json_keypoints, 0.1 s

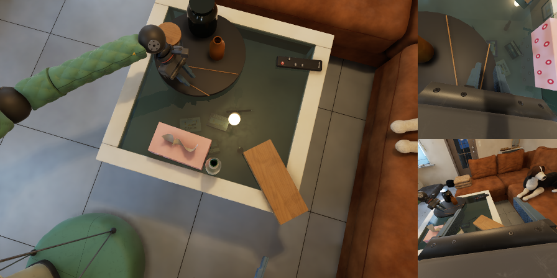R 785 -188 864, 78 59 -19, 61 -79 8, 110. L 845 455 554, 30 -52 -80, -86 -51 0, 28. Camera 717 63 1481, 9 16 -98, 88 -48 0
{"right": {"points": [691.0, -259.0, 886.3, 745.3, -137.0, 858.3, 824.9, -239.2, 868.9]}, "left": {"points": [808.3, 516.6, 649.6, 824.0, 442.5, 553.5, 865.4, 466.8, 553.5]}}

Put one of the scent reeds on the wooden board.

{"right": {"points": [690.7, -259.0, 886.4, 745.0, -137.0, 858.5, 824.6, -239.2, 869.1]}, "left": {"points": [812.5, 514.9, 628.1, 827.5, 441.7, 531.2, 869.0, 465.8, 531.3]}}
